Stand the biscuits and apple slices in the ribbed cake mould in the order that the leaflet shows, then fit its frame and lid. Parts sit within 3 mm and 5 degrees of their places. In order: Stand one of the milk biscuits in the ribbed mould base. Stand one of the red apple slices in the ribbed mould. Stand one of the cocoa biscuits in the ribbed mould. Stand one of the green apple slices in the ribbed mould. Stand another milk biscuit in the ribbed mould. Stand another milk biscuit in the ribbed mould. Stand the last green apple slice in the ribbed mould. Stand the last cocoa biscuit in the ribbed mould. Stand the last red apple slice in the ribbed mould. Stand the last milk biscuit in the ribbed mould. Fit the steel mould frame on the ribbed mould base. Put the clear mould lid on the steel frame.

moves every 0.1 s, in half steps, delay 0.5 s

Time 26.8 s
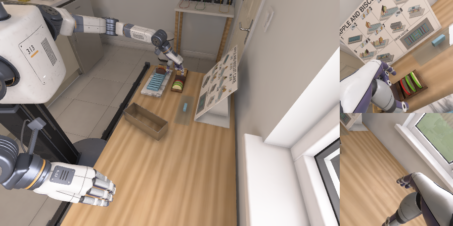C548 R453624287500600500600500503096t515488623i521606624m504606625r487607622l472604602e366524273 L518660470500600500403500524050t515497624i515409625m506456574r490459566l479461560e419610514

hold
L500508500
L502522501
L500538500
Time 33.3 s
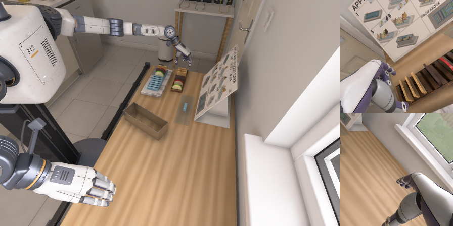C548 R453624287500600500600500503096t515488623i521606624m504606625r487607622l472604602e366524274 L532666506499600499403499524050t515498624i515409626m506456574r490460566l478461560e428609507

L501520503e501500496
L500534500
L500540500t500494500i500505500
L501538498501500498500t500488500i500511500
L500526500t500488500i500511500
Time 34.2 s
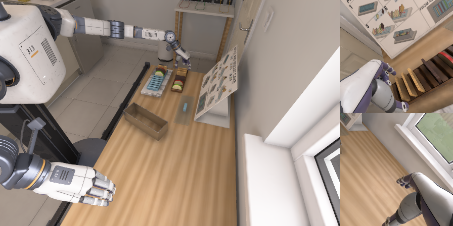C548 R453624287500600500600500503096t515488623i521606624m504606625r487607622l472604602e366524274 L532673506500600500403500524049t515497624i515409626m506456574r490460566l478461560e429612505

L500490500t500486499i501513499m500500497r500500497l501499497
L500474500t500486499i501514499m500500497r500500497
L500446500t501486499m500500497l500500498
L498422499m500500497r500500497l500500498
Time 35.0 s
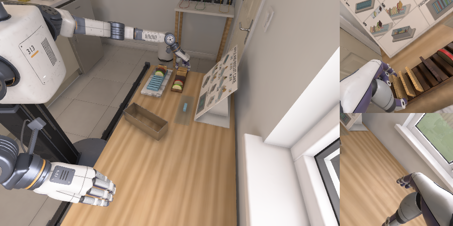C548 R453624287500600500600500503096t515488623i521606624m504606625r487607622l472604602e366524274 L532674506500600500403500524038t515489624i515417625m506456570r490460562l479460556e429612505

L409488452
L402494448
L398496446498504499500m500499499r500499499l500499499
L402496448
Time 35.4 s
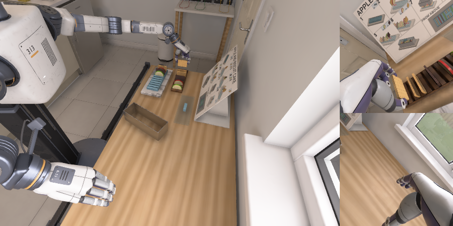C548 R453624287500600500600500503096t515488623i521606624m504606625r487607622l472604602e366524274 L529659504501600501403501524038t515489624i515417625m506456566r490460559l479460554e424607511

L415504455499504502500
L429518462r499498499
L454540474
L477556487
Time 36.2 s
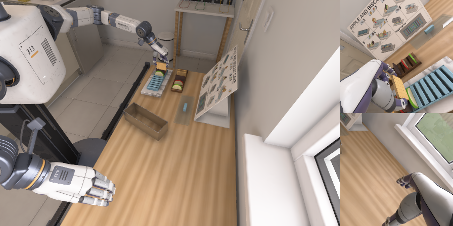C548 R453624287500600500600500503096t515488623i521606624m504606625r487607622l472604602e366524274 L495655486501600501404501527038t515489624i515417625m506455563r490458556l478458551e396599528

hold
hold
L500504500
L499510502
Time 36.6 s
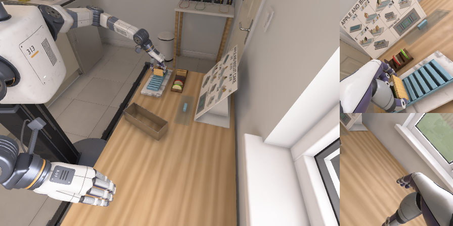C548 R453624287500600500600500503096t515488623i521606624m504606625r487607622l472604602e366524274 L490665484500600501404500528038t515489624i515417625m506455563r490457556l478458551e395602528

L499516502
L500518500
L501518498
L500518500t500489499i501511499
L499512502t500496500i500504500
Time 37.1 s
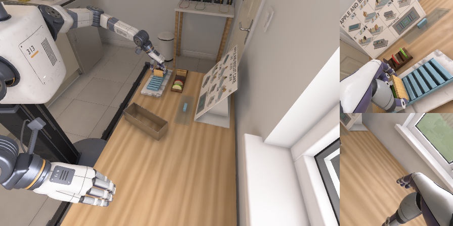C548 R453624287500600500600500503096t515488623i521606624m504606625r487607622l472604602e366524274 L490667484500600501404500528038t515489624i515417625m506455563r490457556l478458551e395602528

L499508502t500501500i500499500
Lt500503500i500497500
L500500500t500505500i500495500
L501488498t500507500i500493500m500501505r500502504l501502503
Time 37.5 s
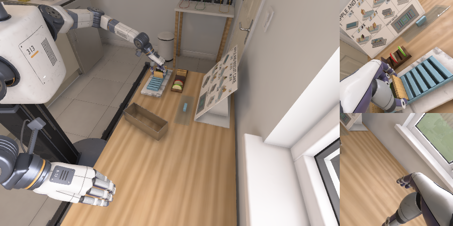C548 R453624287500600500600500503096t515488623i521606624m504606625r487607622l472604602e366524274 L490670484500600500404500528038t515489624i515417625m506455563r490457556l478458551e395604527

L500474500t500505500i500495500m500500506r500501503l501503504
L502450501m500500506r500502507l500502504
L506434502m500500506r500500504l501502503
L519438507m500501505l501502503e510480502
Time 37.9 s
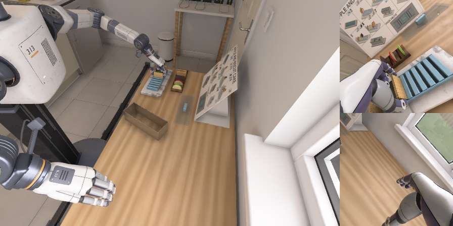C548 R453624287500600500600500503096t515488623i521606624m504606625r487607622l472604602e366524274 L490672484500600501404500528042t515492624i515414625m506455563r490457556l478458551e395604527

L537458516m500501504r500500502l501501503e523490496
L564482524r500500502
L584500532499498502500m500500501r500500502
L596508539498496499500r500500502l500499501
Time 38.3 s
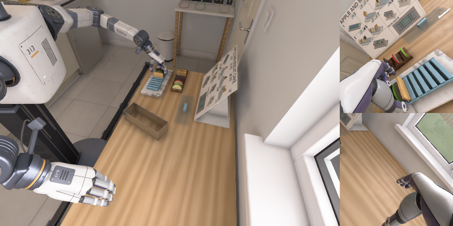C548 R453624287500600500600500503096t515488623i521606624m504606625r487607622l472604602e366524274 L490665484500600501404500528050t515497624i515409625m506455569r490459561l478460555e395602528

L602510541
L602510541501496498500r500501501l500500501
L595512538
L572524530503496499500
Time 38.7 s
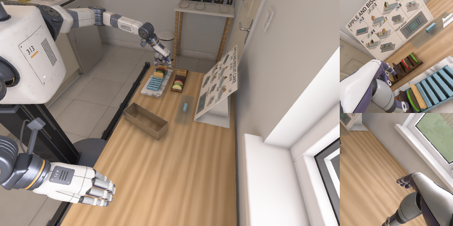C548 R453624287500600500600500503096t515488623i521606624m504606625r487607622l472604602e366524274 L500657488500600500404500528050t515497624i515409625m506457574r490459564l479462558e400601527

L552536520
L527538513
L510532506
L501518503
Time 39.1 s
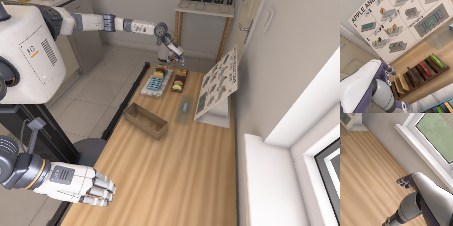C548 R453624287500600500600500503096t515488623i521606624m504606625r487607622l472604602e366524274 L521659496500600499403500525050t515497624i515409625m506456574r490459566l478461559e415606518

hold
hold
L500510500
L500520500
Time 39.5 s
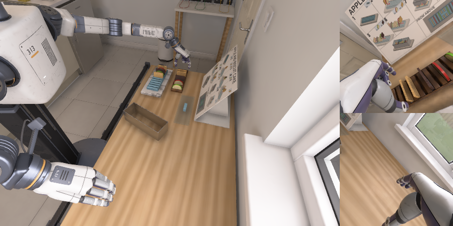C548 R453624287500600500600500503096t515488623i521606624m504606625r487607622l472604602e366524274 L530666500500600500403500524050t515497624i515409625m506456574r490460566l478461559e426609509

L500532500
L500540500t500495500i500506500
L500538500t500489500i500512500
L500526500t500489500
L500512500t501496500i501503500
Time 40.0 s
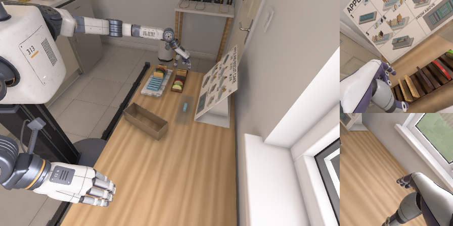C548 R453624287500600500600500503096t515488623i521606624m504606625r487607622l472604602e366524274 L530668500500600500403500524050t515497624i515409625m506456574r490460566l478461559e426611508

Lt501493500i501506500m500500498r500500498l501499498
Lt501488499i502512499m500500497r500500497
L502498501m500500497l501499497
L500488500t500486499i501514499m500500497r500500497l501500497
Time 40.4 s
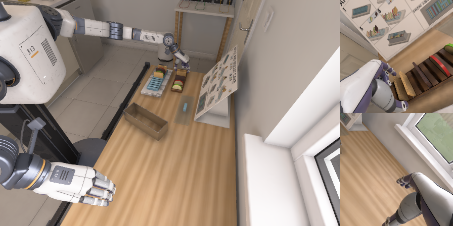C548 R453624287500600500600500503096t515488623i521606624m504606625r487607622l472604602e366524274 L530675500500600500403500524043t515493625i515414625m506456574r490460566l478461559e427614506

L500472500m500500497r500500497
L500446500m500500497l500500498e497472518
L498424499t501486499m500500497r500500497l500500498
L488420493
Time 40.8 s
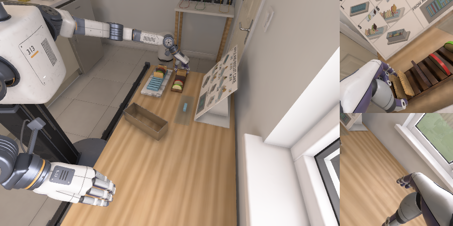C548 R453624287500600500600500503096t515488623i521606624m504606625r487607622l472604602e366524274 L530677500500600500403500524038t515490625i515417625m506456572r490460564l479461558e427614505

L472428485m500500497r500499497l500499498
L448450474499502502500
L426472463m500500497r500499498l500499498
L408488454499504502500
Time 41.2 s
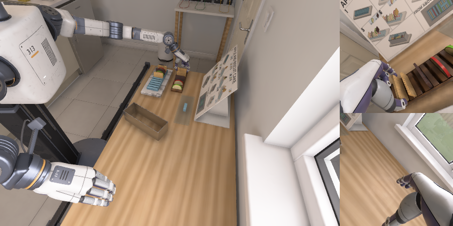C548 R453624287500600500600500503096t515488623i521606624m504606625r487607622l472604602e366524274 L530671500500600500403500524038t515490624i515418625m506456569r490460561l479461555e426612507

L403492450
L400496447497504501500t502486499m500499499r500499499l500499499e429476541
L402498448
L413506454499504502500
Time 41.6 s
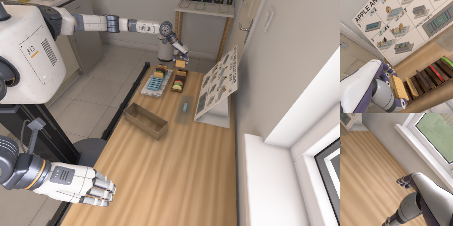C548 R453624287500600500600500503096t515488623i521606624m504606625r487607622l472604602e366524274 L525656497500600501403500524038t515490624i515418625m506456565r490459558l478460553e420606515

L428518464
L455540477
L475556486
L490554494
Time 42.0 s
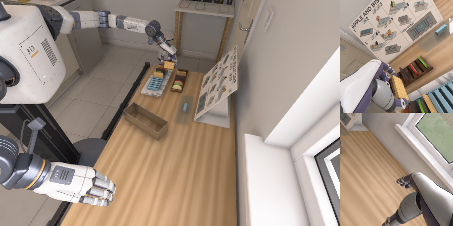C548 R453624287500600500600500503096t515488623i521606624m504606625r487607622l472604602e366524274 L505654487500600501403500526038t515490624i515418625m506456563r490459557l478459551e405602524

L498538499
L500518500
hold
hold
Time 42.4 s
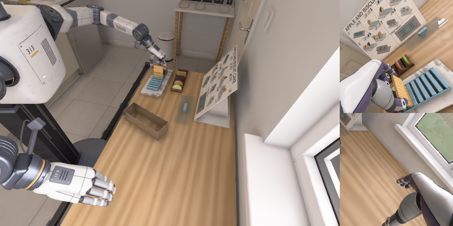C548 R453624287500600500600500503096t515488623i521606624m504606625r487607622l472604602e367524274 L490658480500600501404500528038t516490624i515418625m506455563r490458556l478458551e396600528

hold
L502506501
L501512503t500486499r499499499
L502518501
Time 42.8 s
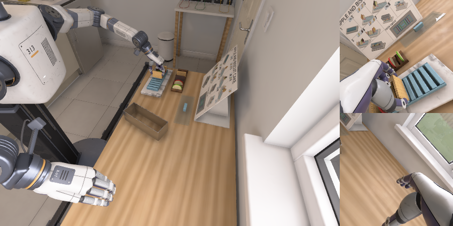C548 R453624287500600500600500503096t515488623i521606624m504606625r487607622l472604602e367524274 L489666479500600500404500528038t516490624i515418625m506455563r490458556l478458551e396602528

L502518501499500497500
L500518500
L498516499500500500500t500490499i500510499
L500512500t500497500i500503500
L500508500t500501500i500499500
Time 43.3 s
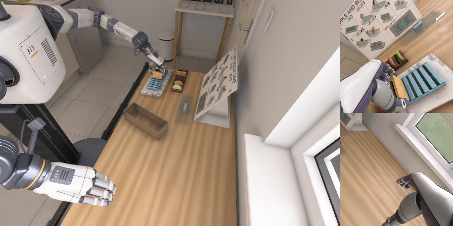C548 R453624287500600500600500503096t515488623i521606624m504606625r487607622l472604602e367524274 L489667479499600500404499528038t516490624i515418625m506455563r490458556l478458551e396603527

Lt500503500i500497500
L500498500t500505500i500495500
L500486500t500508500i500492500m500501505r500501504l501501504
L500470500t500505500i500494500m500502507r500501503l500501503
